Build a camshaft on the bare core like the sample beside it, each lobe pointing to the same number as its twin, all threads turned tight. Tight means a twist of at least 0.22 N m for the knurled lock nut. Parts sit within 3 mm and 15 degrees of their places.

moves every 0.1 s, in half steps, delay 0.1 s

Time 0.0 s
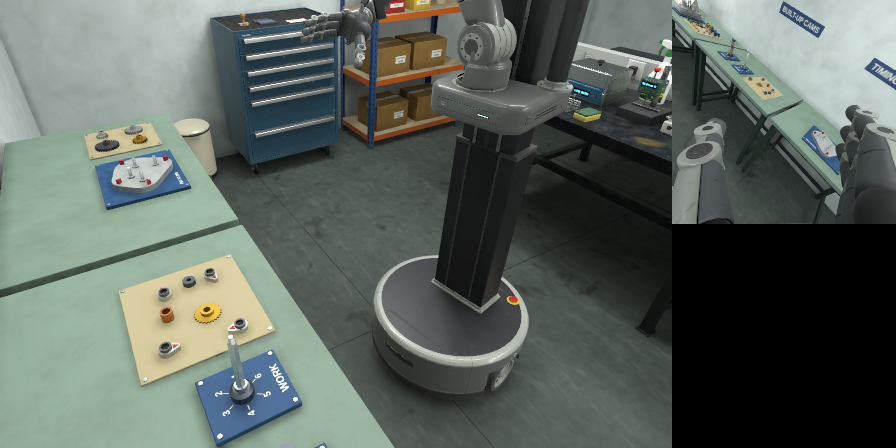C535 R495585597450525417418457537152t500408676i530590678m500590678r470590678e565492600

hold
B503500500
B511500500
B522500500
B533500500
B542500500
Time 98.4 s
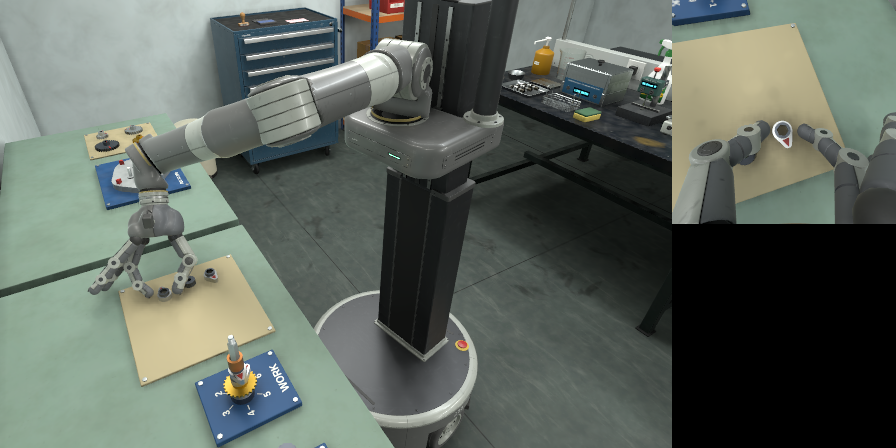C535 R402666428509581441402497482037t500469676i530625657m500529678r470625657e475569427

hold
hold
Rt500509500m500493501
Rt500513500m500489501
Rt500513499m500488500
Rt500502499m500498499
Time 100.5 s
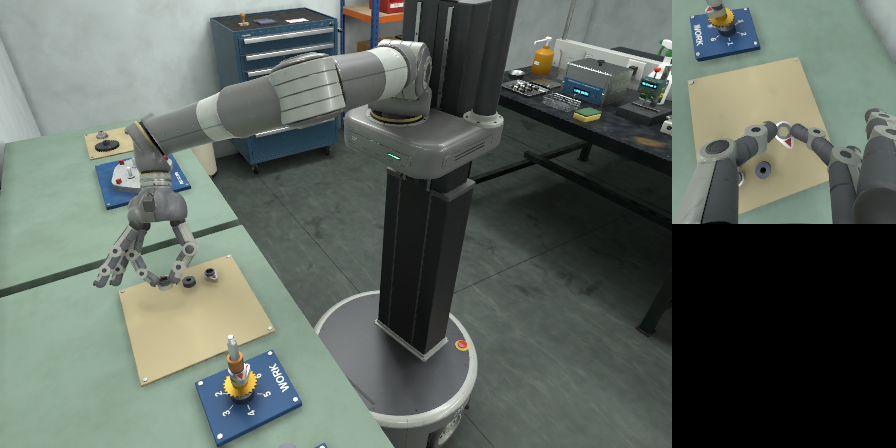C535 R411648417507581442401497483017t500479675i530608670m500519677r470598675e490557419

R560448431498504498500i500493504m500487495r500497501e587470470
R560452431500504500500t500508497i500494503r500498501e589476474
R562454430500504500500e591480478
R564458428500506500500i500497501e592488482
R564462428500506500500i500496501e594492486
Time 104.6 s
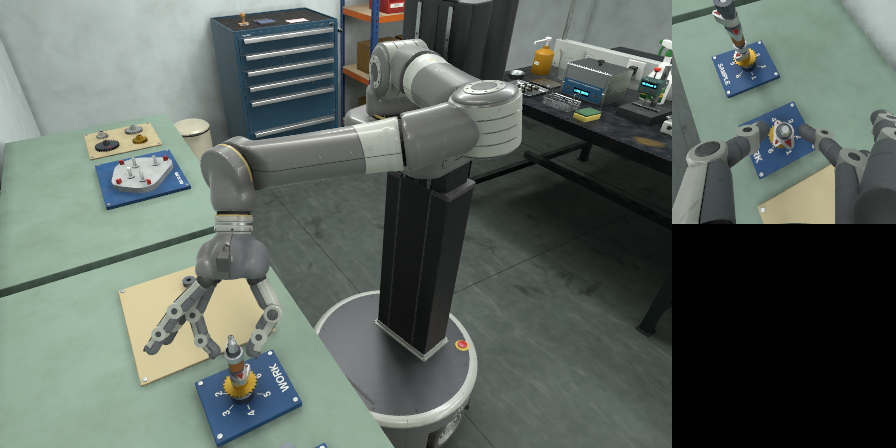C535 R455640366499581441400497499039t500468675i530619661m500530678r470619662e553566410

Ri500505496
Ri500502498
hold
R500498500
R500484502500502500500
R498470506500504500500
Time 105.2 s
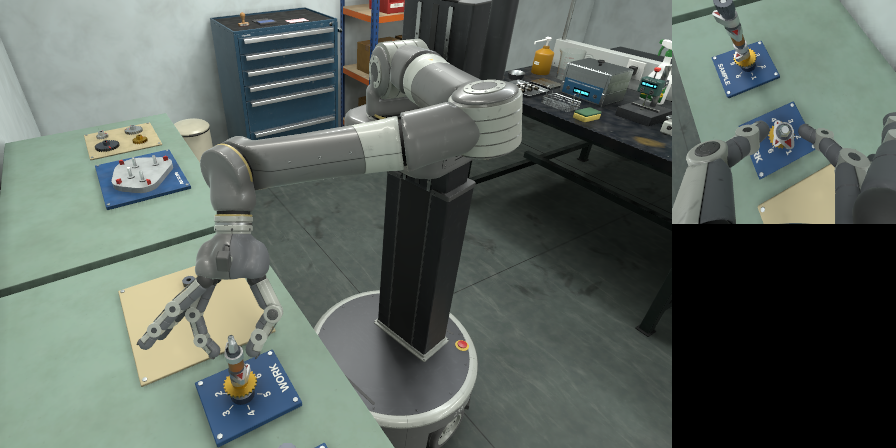C535 R455640366499581441400498499039t500468675i530624657m500530678r470624657e553566410

R494462518500510500500
R489460528500520500500t500502501m500498501
R487468538500528500500t500502500i500499501m500496500r500499501e534500509
R487476544500532500500i500501500m500499500r500501500e536518507
R483486548500536500500e532524507
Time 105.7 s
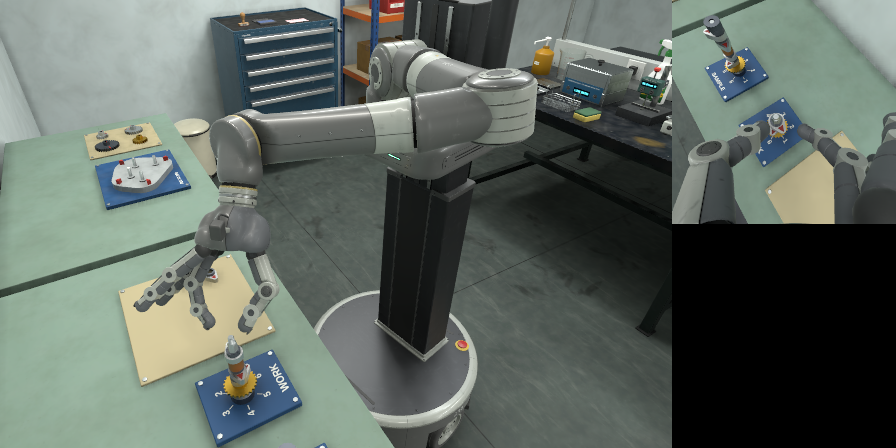C535 R452630374486581443402498520035t500469676i530625657m500528678r470624657e560563412

R481494550500536500500m500501500
R483500552502536500500
R483502548502536500500
R483506548500536500500
R481510548500534502500
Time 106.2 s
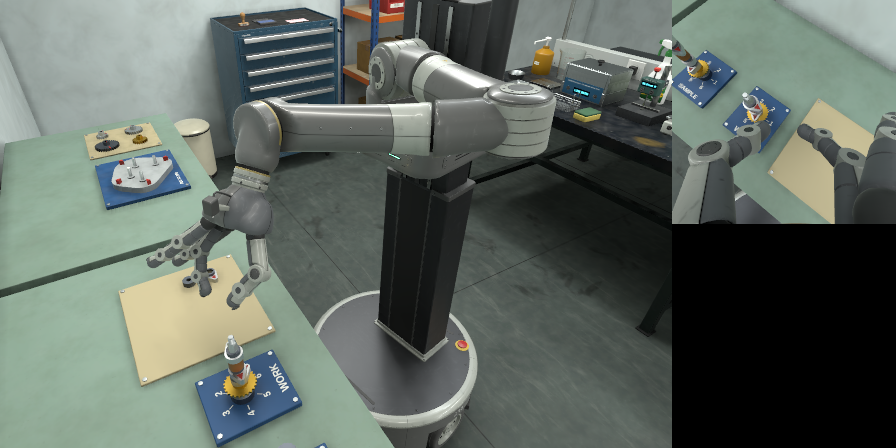C535 R448629387470581450413498549036t500469675i530623658m500529678r470624658e566568413

R483512548502534502500e522540507
R483514548502536500500e520544508
R481514546500536500500
R481516546500536500500
R483518546502536500500
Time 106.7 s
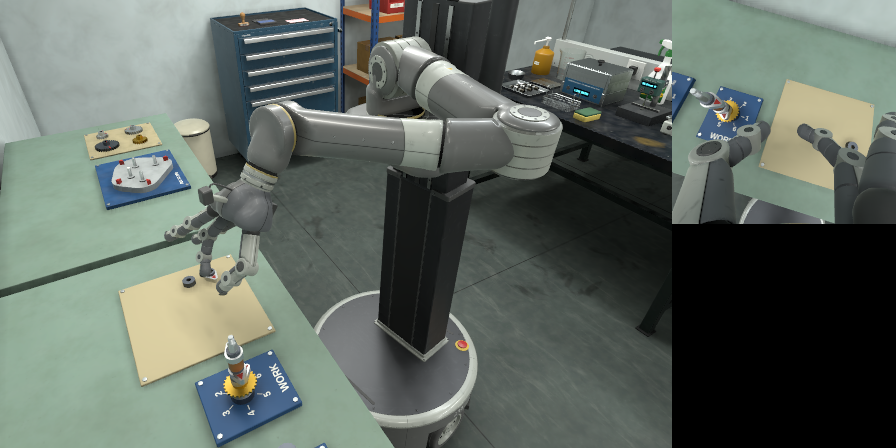C535 R442633402454581465437498578036t500469675i530623658m500529678r470624658e572580416

R483520546502536500500
R483520544500536500500e506538506
R483520544500536500500
R483520544502536500500
R483522544502534500500
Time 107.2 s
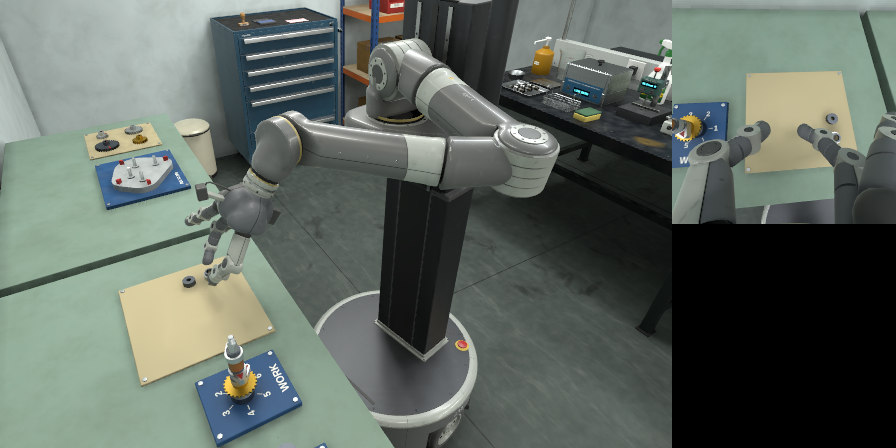C535 R437639414445582483467498594036t500469675i530623658m500529678r470624658e573588417

R481524542500534500500
R481526542500536500500
R481526542500536500500e488530500
R483526542502536500500e484530500
R481526542502536500500e480526498
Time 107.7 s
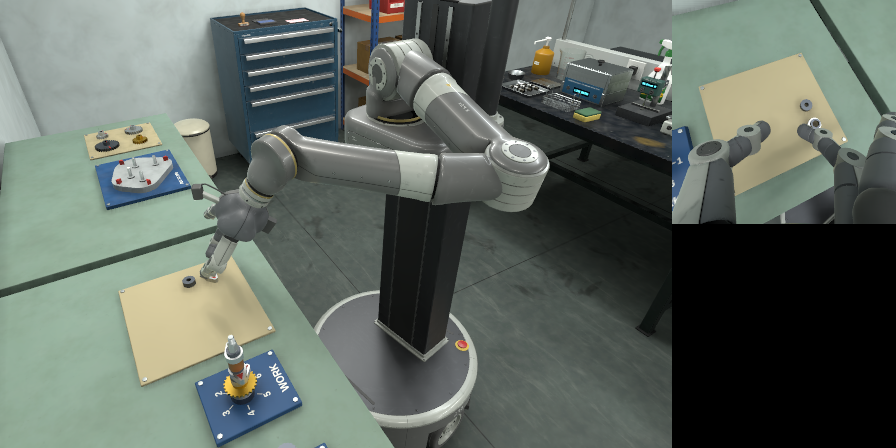C535 R432646427443582503501497600036t500469675i530623658m500529678r470624658e570596417

R481528540500536500500
R483530540500534500500e474504491
R483532538500532500500e472490487
R483532536500524500500e472494489
R485530534500516500500e474496491
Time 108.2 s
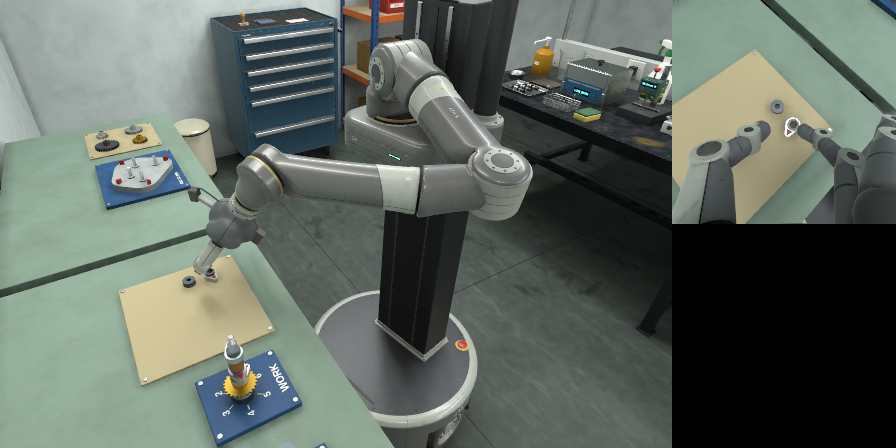C535 R427654438446582519531498595036t500469675i530623658m500529678r470624658e563597415

R489524526e482488492
R494518516500502500500e488486494
R498510508e496490496
R500506502e498500500
hold
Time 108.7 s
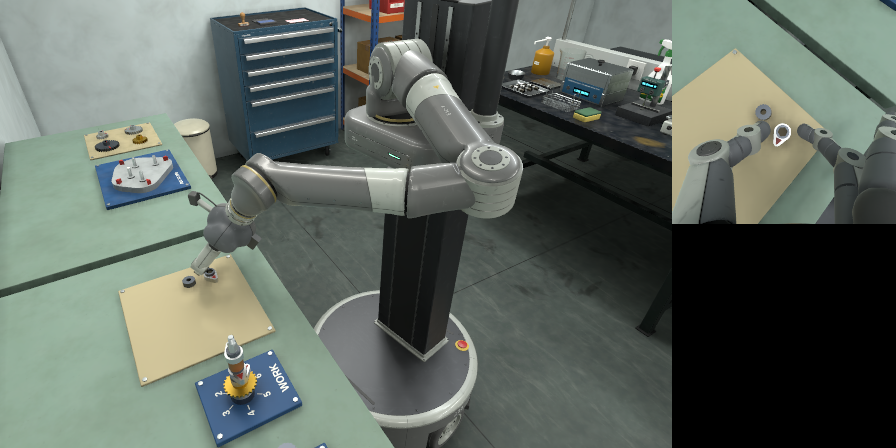C535 R425659442447582521534498594036t500469675i530623658m500529678r470624658e560595413

R500500500
hold
hold
R500514500
R502528500
R502532500
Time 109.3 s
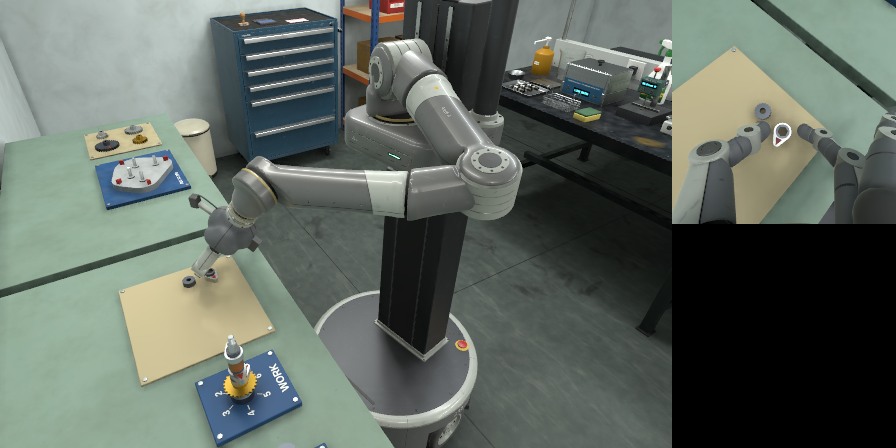C535 R426662442447582521534498594036t500469675i530623658m500529678r470624658e560597414

R500526500e496498498
R500518500e492482494
R500510500e494480494
hold
hold
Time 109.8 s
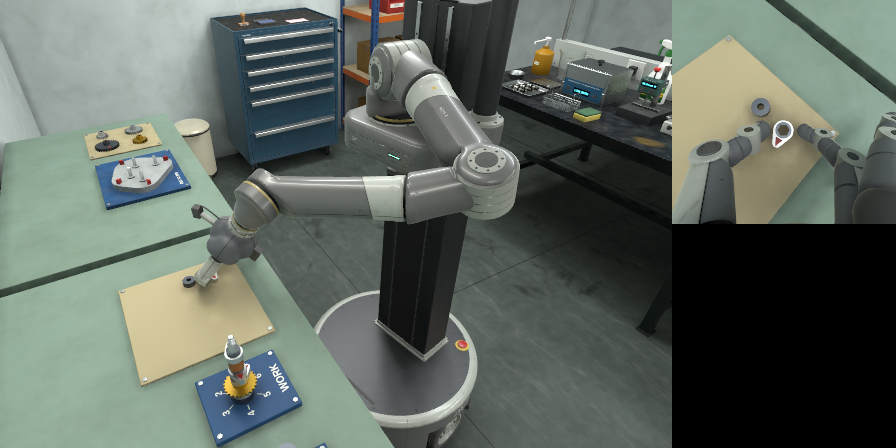C535 R426667442447582521534498594036t500469675i530623658m500529678r470624658e559595413

hold
Rt500507500m500492500
Rt500511500m500489500
Rt500511500m500488500
Rt500511500m500490500
Rt500500499i500501499m500497498
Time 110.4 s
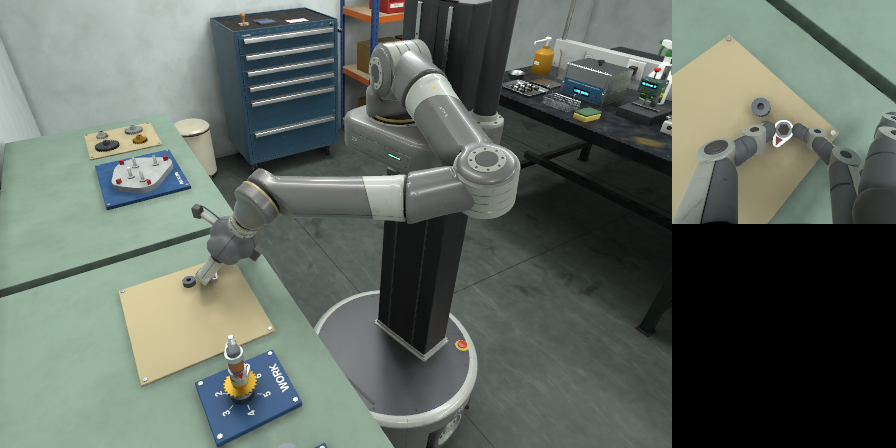C535 R426666442447582521534498594020t500478676i530623658m500521679r470624658e559595413

Rt500501498i500498502m500493496r500498502
Ri500496503r500496504
R500500500t500507498i500496503m500490497r500495504
R500496500i500497502m500492499r500496504
R500494500r500496503
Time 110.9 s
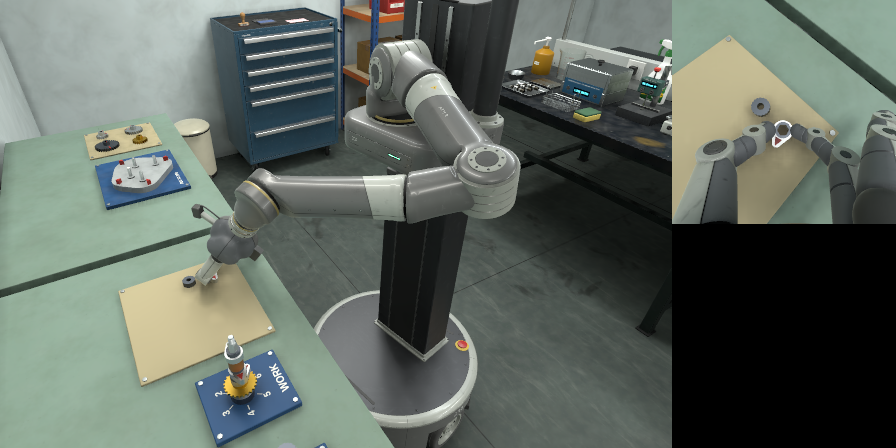C535 R426666442447582521534498594018t500477675i530615665m500518677r470619662e559595413

R500490500t500507499i500502498m500491498r500496503
R500484500i500501499m500490497r500495503
R502476496t500505499i500501499m500492497r500499501
R504466490500498498500i500502499
R511456476500494498500t500506498i500502499m500490497r500502498
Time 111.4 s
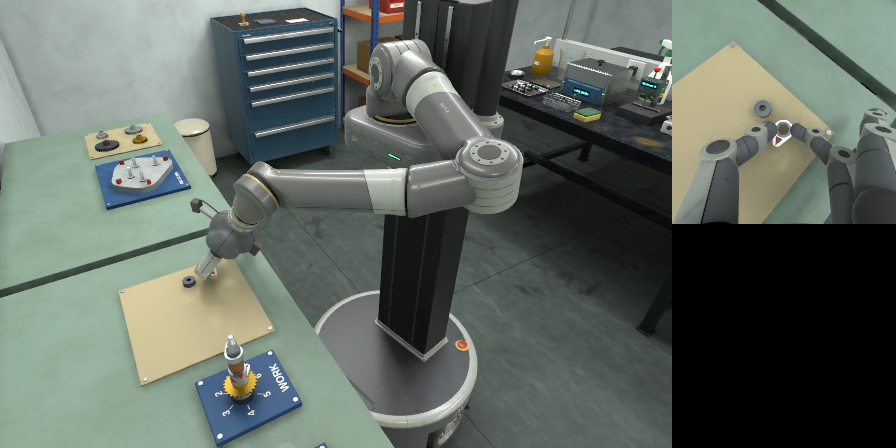C535 R426660441447582521533497594017t500478676i530609669m500519679r470611668e560590412

R517444456500488500500t500507498i500501499m500489496r500499500
R526438439500480500500t500508497i500498501m500487495r500498501e542458509
R532440429500474500500t500509497i500498501m500486495e546458513
R534446423500472500500t500510496m500485494r500503498e544458515
R534450419500472500500i500503498m500484494e542460515
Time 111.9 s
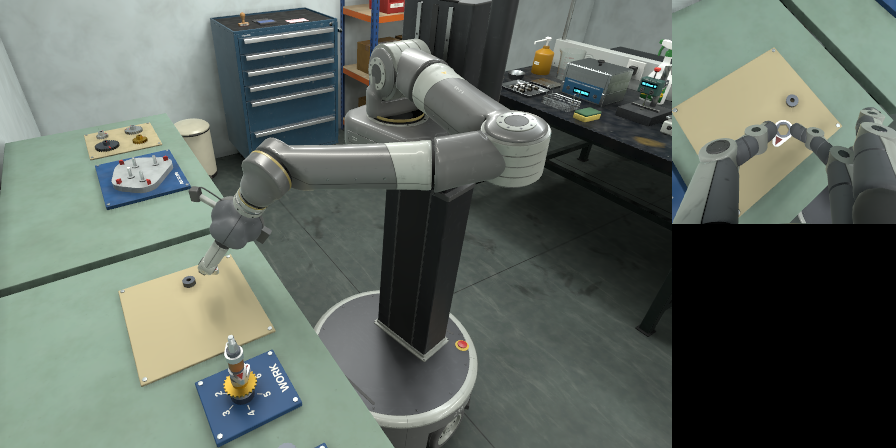C535 R433645423444582510514497599016t500479676i530604673m500518678r470604673e570578415

R534452417500472500500e538462517
R536454415500472500500r500503498e532464517
R536460413500472500500
R536462413500472500500
R536464413500472500500
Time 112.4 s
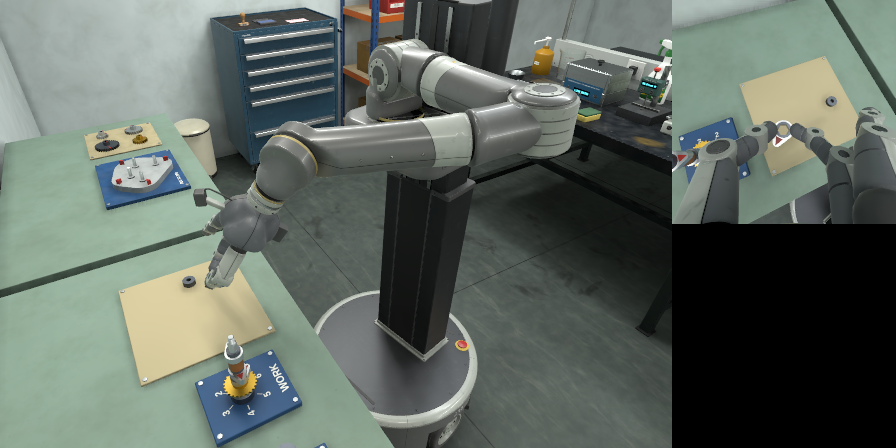C535 R442634402443582497490497599016t500479676i530605672m500518678r470605672e578570418

R536466411498472500500
R536470409498472500500e514478510
R538474409500472500500e512486508
R536482417500476500500
R528490429498484500500
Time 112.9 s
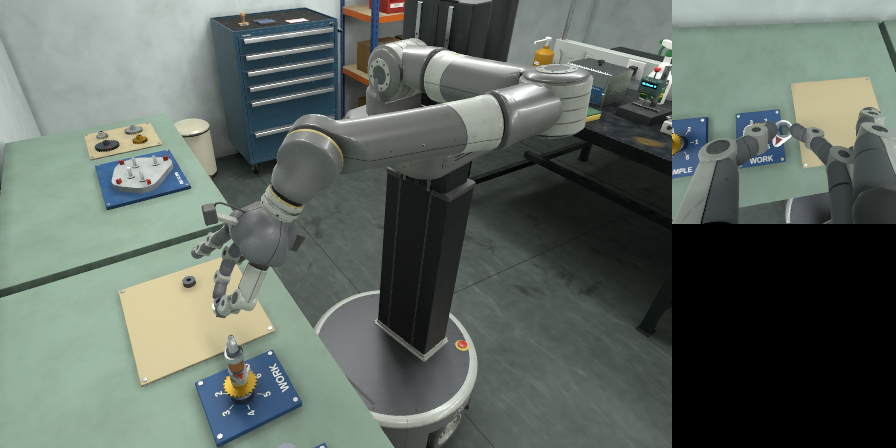C535 R452626376446582483464496593016t500479676i530605672m500518678r470605672e582563421

R519498448498490500500
R513504468
R506506484
R502506492
R500504498
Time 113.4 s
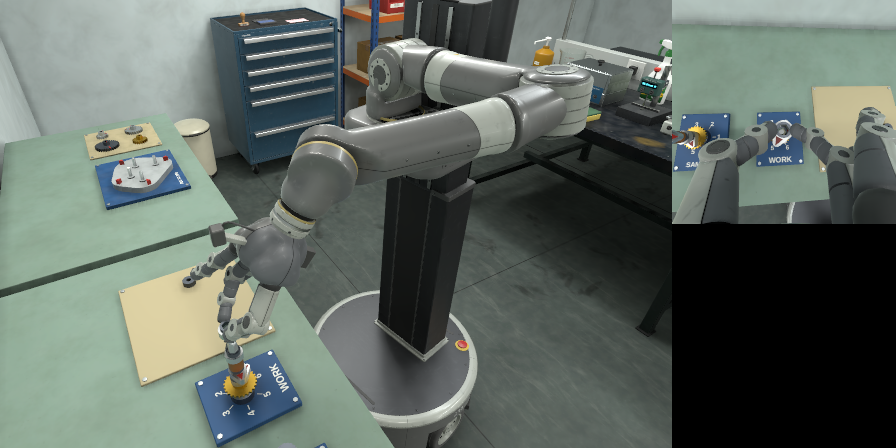C535 R456626366447582479459497591016t500479676i530605672m500518678r470605672e583564422

hold
hold
R502502500
R504506500
R502510502
R500514502
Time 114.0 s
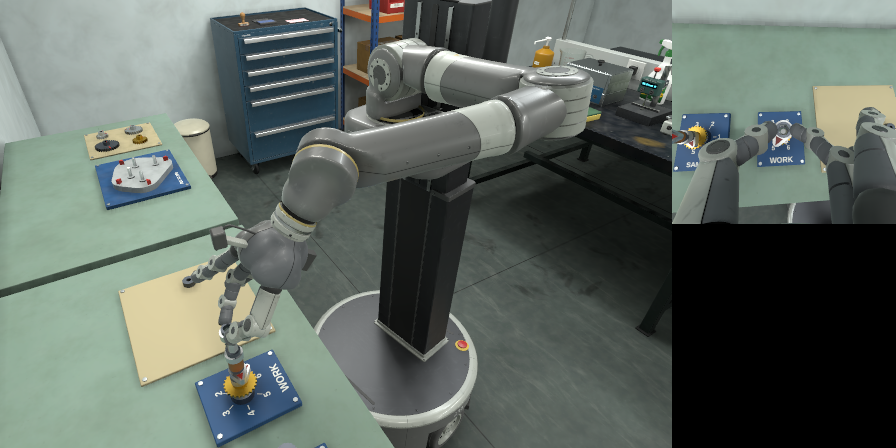C535 R457627365447582479459497591016t500479676i530605672m500518678r470605672e583565422

R500520500
R500524500
R500524500
R500522502
R500516502
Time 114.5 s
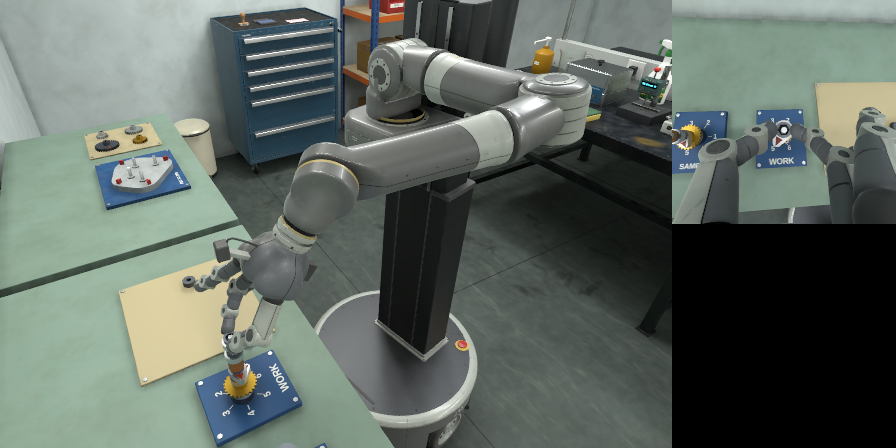C535 R457633365447582479459497591016t500479676i530605672m500518678r470605672e583568421

R500510500
hold
hold
R500502500t500509497i500504498m500485494r500504497
Rt500499502i500505496m500496500r500505496
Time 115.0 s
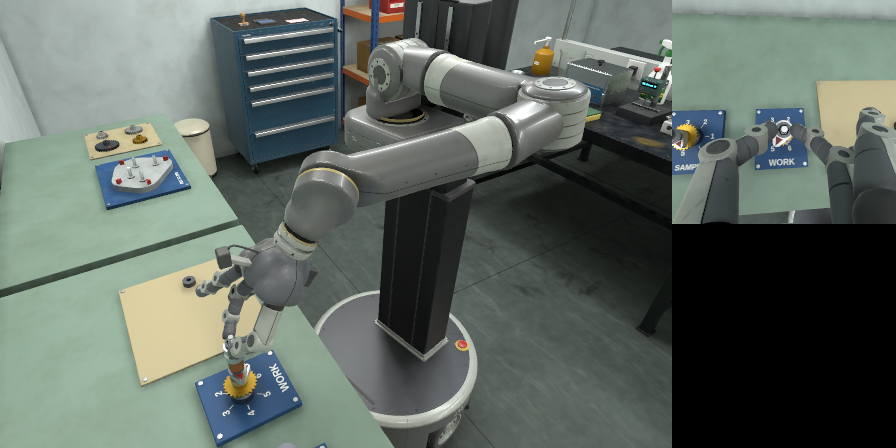C535 R457635366447582479459497591016t500479676i530606672m500518678r470605672e583569421

Rt500472508i500506496m500522506r500510493
Rt500447506i500511492m500555505r500518486
Rt500436499i500512491m500559502r500516488
Rt500451494i500507494m500543496
Rt500473493i500505496m500527493r500506495
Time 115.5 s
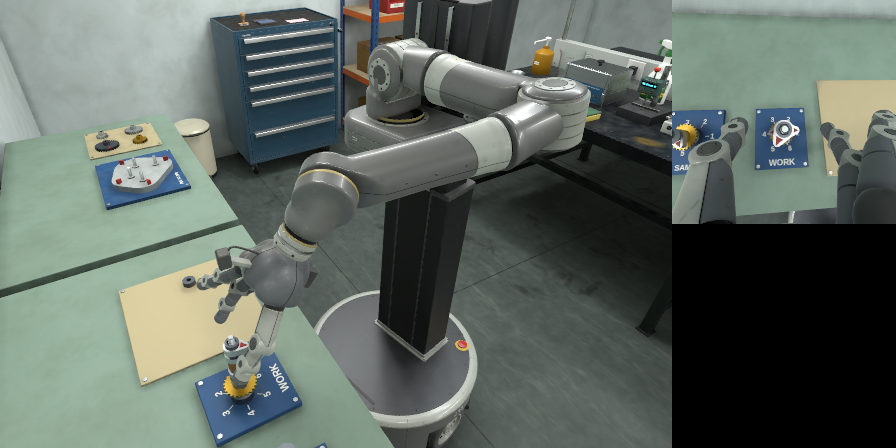C535 R457635365447582479459497591120t500427683i530618663m500571684r470616664e583569421

Rt500487495i500506495r500505496
Rt500492497r500505496
R502498502t500500498m500499498r500507494e500504500
R510494508500500498500t500510499m500489499e510498506
R518488518500498498500t500511499e514486510
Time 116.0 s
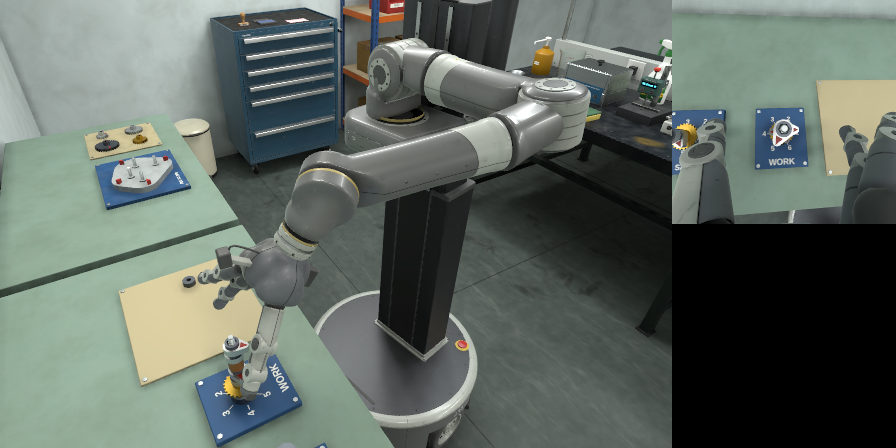C535 R458635366447582479459497591149t500412677i530623658m500584679r470624658e584569422

R517482536502492496500t500510499m500489500e514468512
R509482552504486494500t500508499m500489500
R492488564504478490500t500508500m500489500
R478496565506472488500t500507500m500489500
R468504563508470486500t500507500m500489500
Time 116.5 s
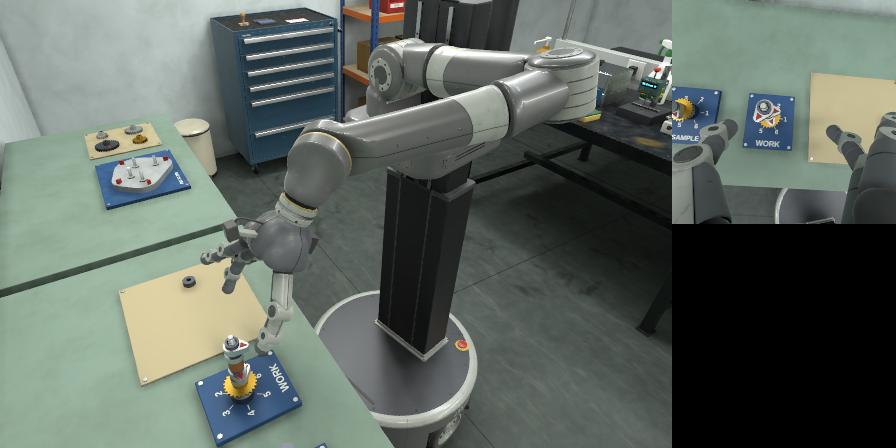C535 R458631380457586473444497583118t500426676i530623658m500567678r470625657e582553423

R464510561508468486500t500507500m500489500
R461514559510468488500t500507500m500489500e416440480
R461516557510470488500t500508500m500489500e410456480
R459520555512470488500t500509499m500488498
R457522555512468490500t500509499m500488493
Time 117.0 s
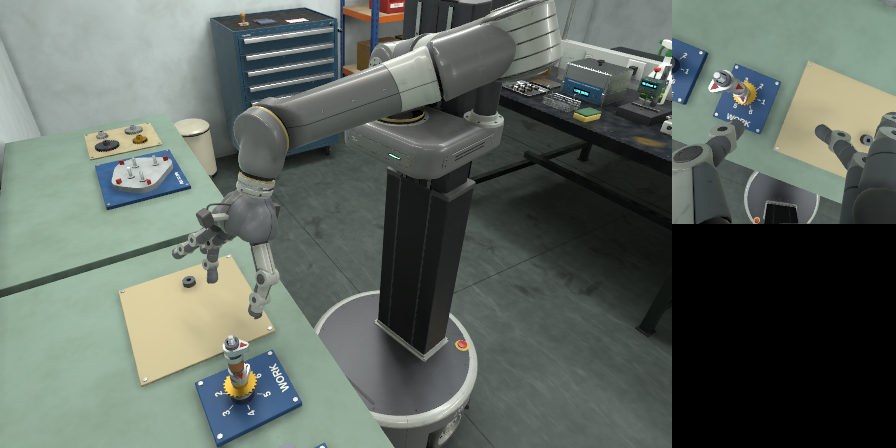C535 R448636396476593472422498562091t500436676i530623658m500550678r470625657e558538418

R457522553512468490500t500509499m500488487
R457524551512468492500t500509500m500488484
R457526551514470492500t500510500m500490489
R455528549514470494500t500512495m500497494e416504494
R455528549514470494500t500512490m500497498e420512496
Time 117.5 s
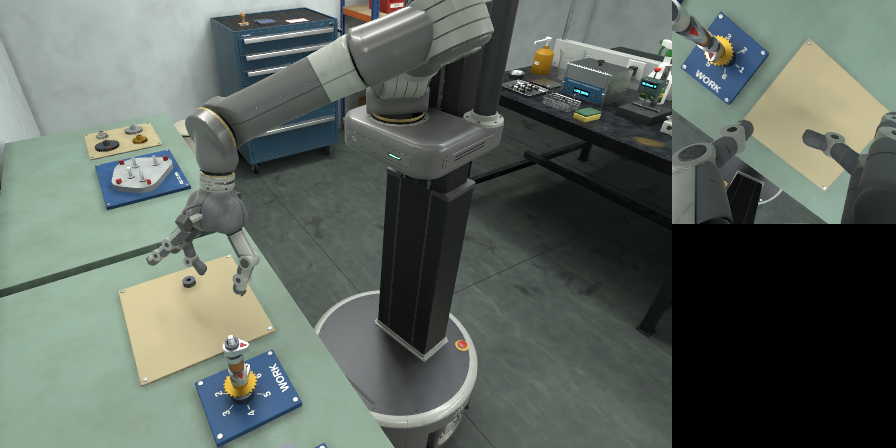C535 R437643411490597478407499536059t500450675i530623658m500532661r470625657e532533417

R457530549514470494500t500512486e424514498
R457530547514468496500t500513486m500498500e428516500
R457532545514468498500t500506497i500501499m500497499r500499500e434520500
R457534545514470498500t500496503m500499500r500500499e440526501
R457534545514470498500t500498499r500501499
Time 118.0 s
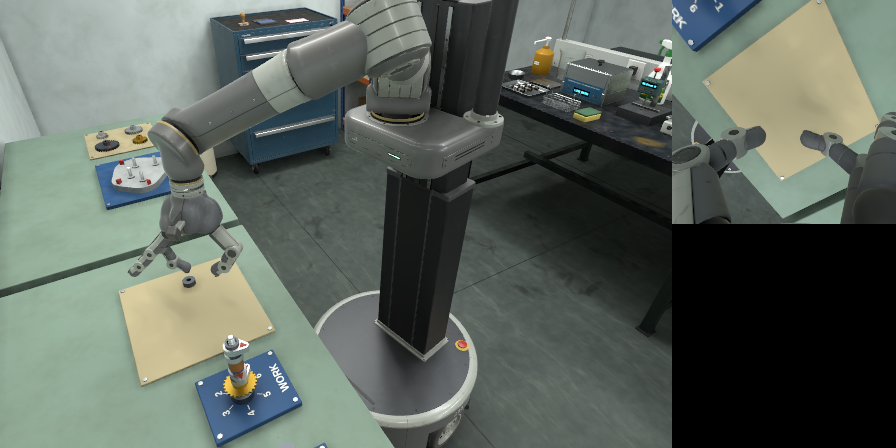C535 R425652424499599490400500506042t500464662i530623659m500530659r470623658e512538417

R457536543514472500500t500501496i500502498m500501501
R457536541514474502500t500504495
R463534535510480502500t500501499r500499501
R469530529506488502500t500501500i500501499m500496499r500497502
R479522521t500501500i500502498m500500499r500499501
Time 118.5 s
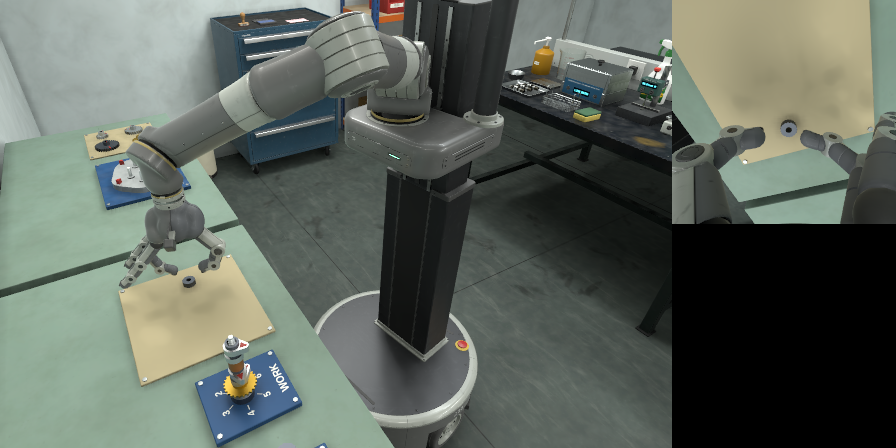C535 R414662435500600500401500484042t500465658i530622659m500530660r470624657e499545418

R490516512t500500499m500498499
R496510504t500502498i500500499m500495498r500496504
R498506502t500502500i500504496m500501501r500500499
Rr500501499
Ri500503497
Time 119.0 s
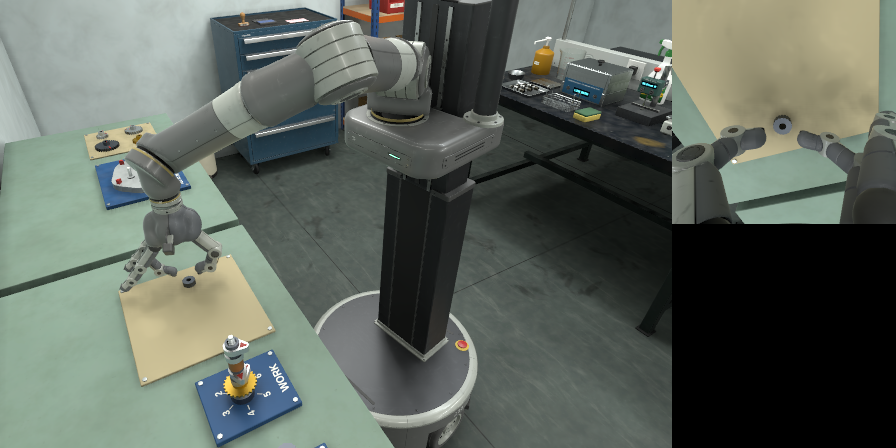C535 R413664437500600500401500484039t500467658i530620661m500528660r470621660e497547419

Ri500503497
Rm500501500r500504496
R500502500i500503497
R500514500e498514496
R500526502i500503497r500504496e494522496
R502530502i500504497r500503497e492520498
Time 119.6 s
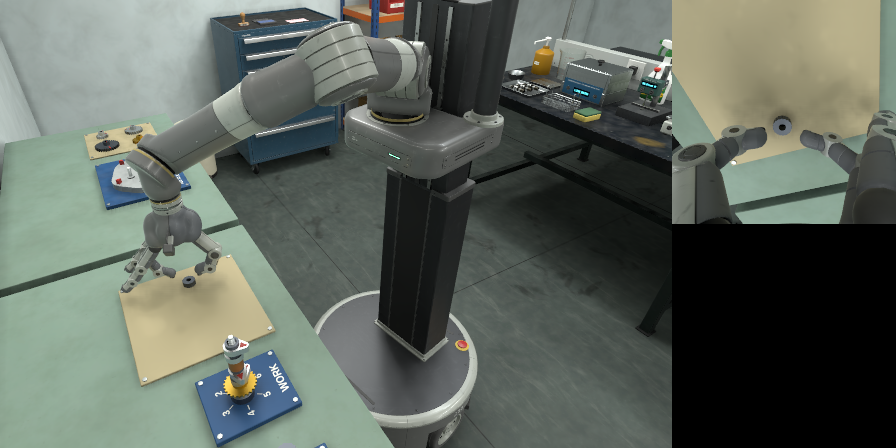C535 R413667437500600500401500484040t500467658i530617664m500530660r470622660e497550418

R502526500e494516498
R500516500e496512498
R500510500i500505496e496508500
Ri500505496e498504500
Ri500504496r500503497
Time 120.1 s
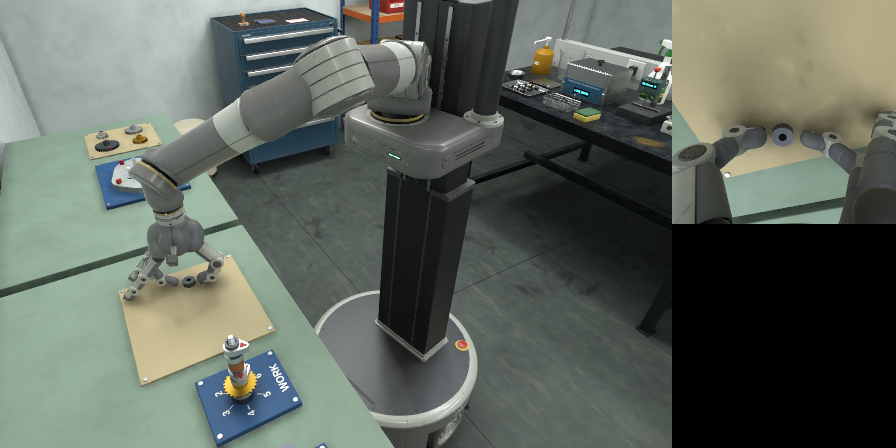C535 R413672437500600500401500484040t500467658i530621660m500530660r470621660e496552418

hold
Ri500503497
R500500500t500505500i500503497m500496500r500504496
Rt500513500m500488500
Rm500488500
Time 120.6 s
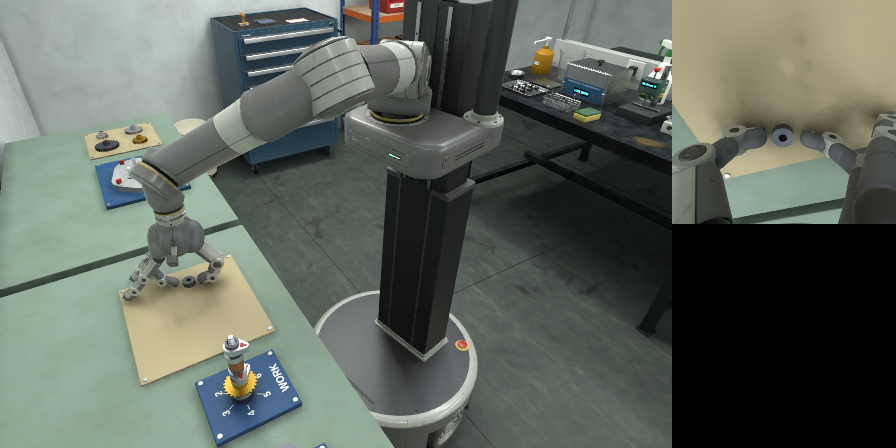C535 R413672437500600500401500484036t500469658i530621660m500528660r470620661e496553418

Rt500510500m500488500
Rt500497499m500498499
Rt500499497i500501499m500494496r500503498
Rt500502496i500497502m500490494r500498501
Rt500505496i500494505m500490494r500494504
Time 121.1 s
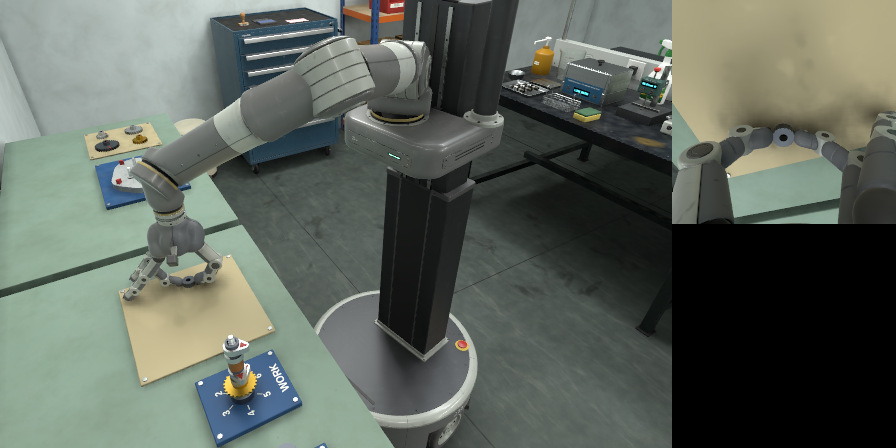C535 R413672437500600500401500484024t500474658i530620661m500521660r470620661e496553418

Rt500508497i500492506m500489495r500492506
R502500500500500498500i500492506m500489496r500492506
R500498500i500492506r500492505
R500496502r500492505
R502494502i500492505r500492505
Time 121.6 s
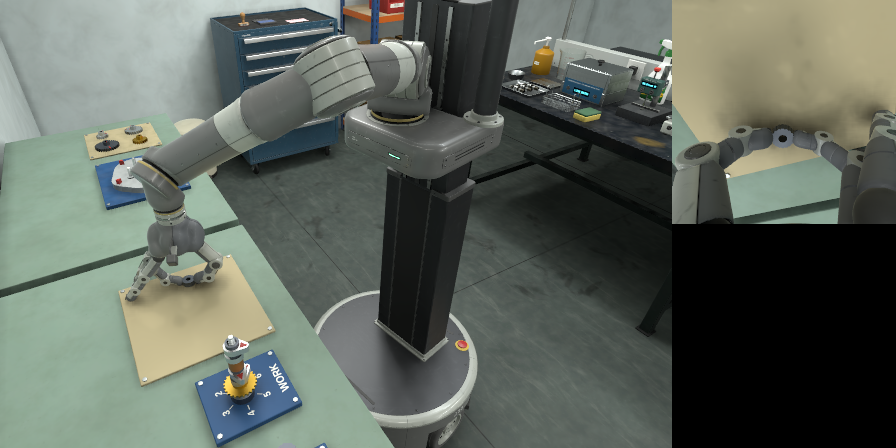C535 R413671437499600500401499484022t500475657i530615665m500520660r470609669e496552418

R502490500r500492505
R500484498r500492504
R502476494500498498500i500493504r500495503
R506466488500496500500i500492505r500496502
R517454472500490500500i500492505r500497501
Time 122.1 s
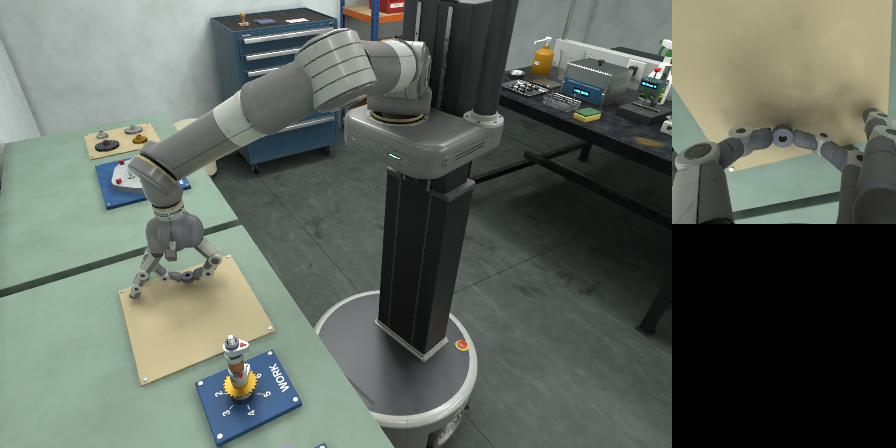C535 R413667436500600500401500483022t500475657i530606671m500520660r470599675e498548418

R527444457500482500500e540466497
R533442445500474500500e548464497
R538446437500468498500r500498501e548460501
R540452431500464498500e546462503
R542456429502464500500
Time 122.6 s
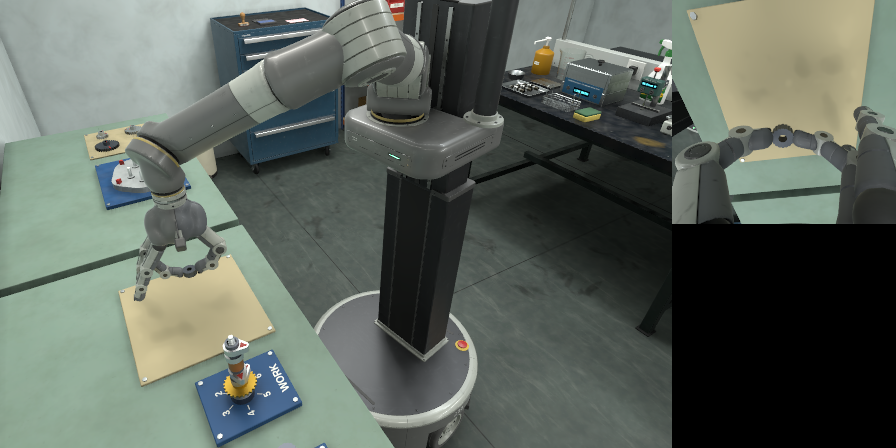C535 R421653424500600499406500465022t500475657i530599675m500520660r470596676e508539418

R544458427502464500500
R544460425500466500500
R544462427500466498500e538478505
R544464427500464498500e536484503
R544466423500464500500
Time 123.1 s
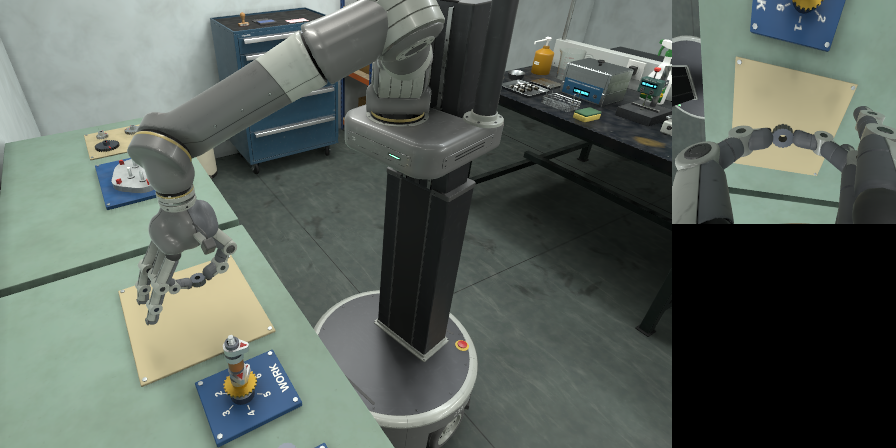C535 R433641402500600500426500433022t500475657i530599675m500520660r470594677e523530419

R546470423500466500500
R546472425500466500500
R546474423498464498500e520494502
R548476421498466498500
R546480423500470500500
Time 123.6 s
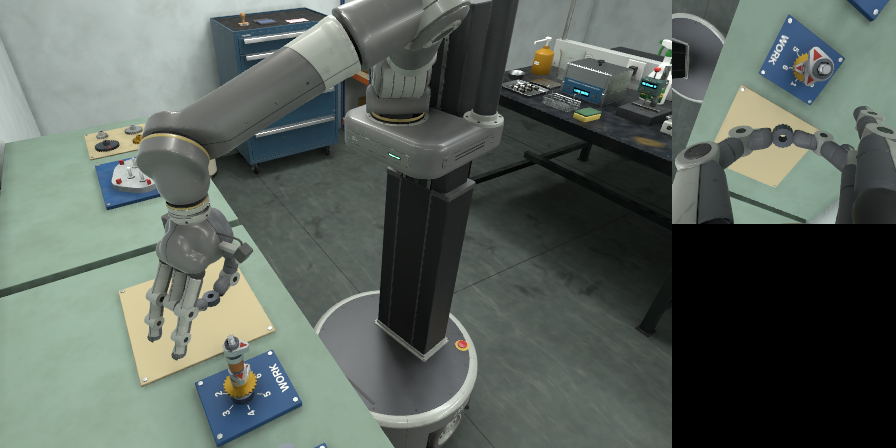C535 R446633380500600500453500412022t500475657i530599675m500520660r470594677e529527420

R540488433500478500500
R531498449500486500500
R521504467498492500500
R512506482
R504506492e504512494
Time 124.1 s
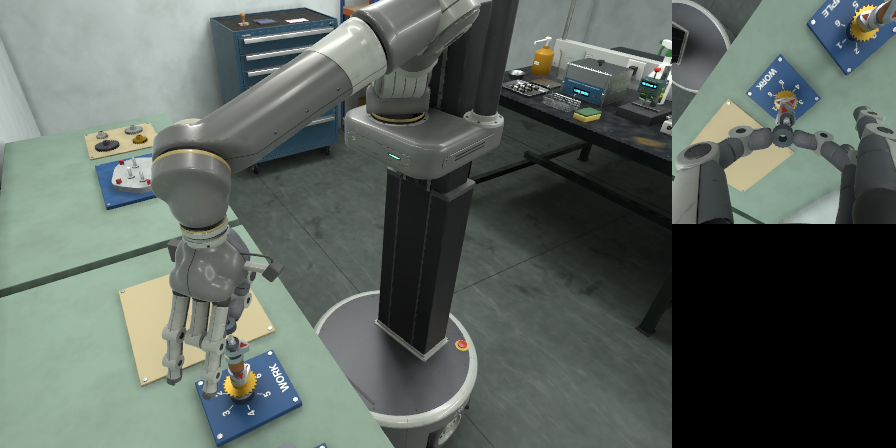C535 R455631365500600500468500405022t500475657i530599675m500520660r470594677e531529419

R500504496
R500502498
hold
hold
hold
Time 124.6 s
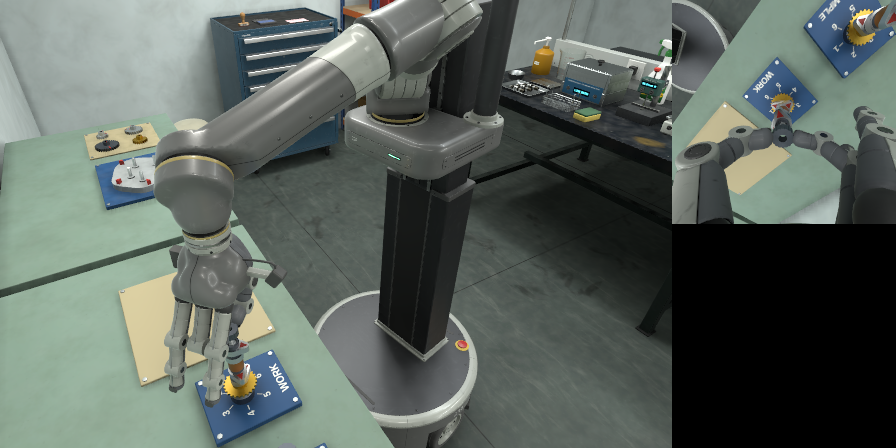C535 R455632364500600500467500405022t500475657i530599675m500520660r470594677e532530418

R500504500500494500500
R502508500502488500500
R500506500
R500506500
R500506502
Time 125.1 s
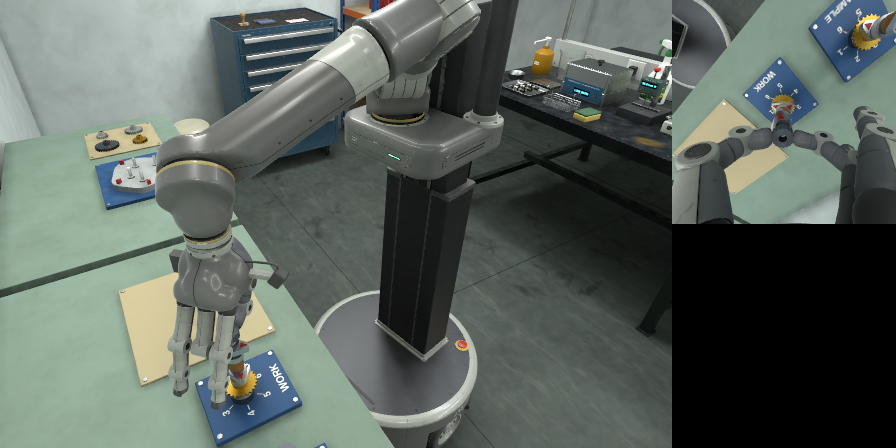C535 R455633364500600501473500404022t500475657i530599675m500520660r470594677e531531418

R500506502
R500506500
R500506500
R500504500
R500502500
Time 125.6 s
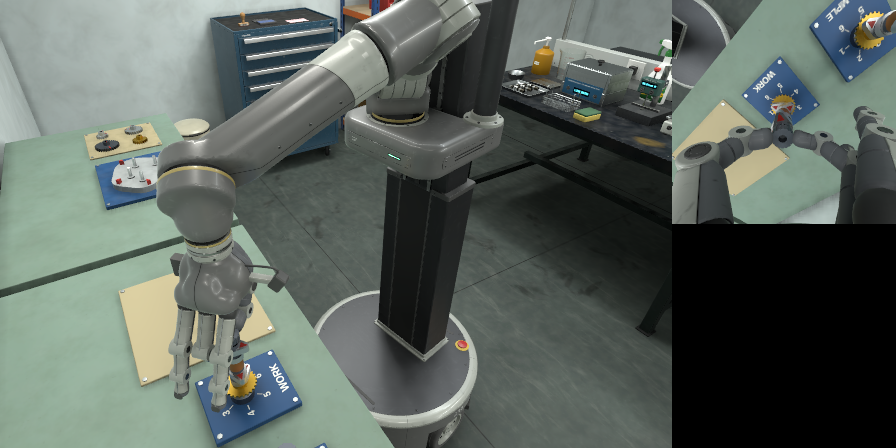C535 R455635364500600500472500404022t500475657i530599675m500520660r470594677e531532418

R500502500
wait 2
R500502500500516500500
R500502500500536500500
R498502500500566500500
R498502500500592500500t500506498i500501499m500488494e522538483
